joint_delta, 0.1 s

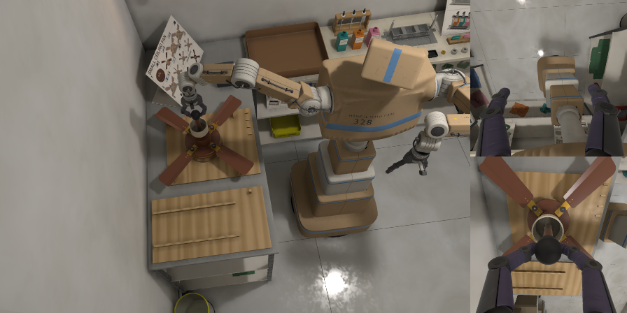R joints 13 129 -123 67 27 59 3, -106 -758 305, 0 0 -100, -1 100 0, 29, tips 0 -24 145, 0 21 146. L joints 113 10 -89 118 -84 22 -70, 282 92 291, 0 0 -100, 0 -100 0, 126, tips 0 75 146, 0 -74 147. Torso joints 594. Base. Camera 880 -588 1754, -46 -1 -89, 11 99 -7

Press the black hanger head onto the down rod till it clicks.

R500497499502499495499485t500524490i500462481
